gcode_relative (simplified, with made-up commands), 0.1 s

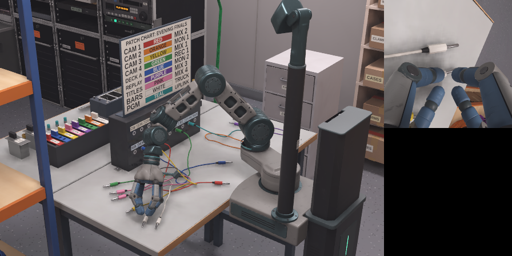R 350 408 894, -28 51 -81, 34 84 41, 22, tips 0 -20 158, 21 0 158, 0 21 158, -21 0 158. Base. Camera -863 1605 2016, 58 -69 -43, -77 -64 0

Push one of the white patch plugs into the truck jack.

G91 G1 X-0.5 Y0.1 Z-4.4 A0.0 B0.0 C0.0 S22.4
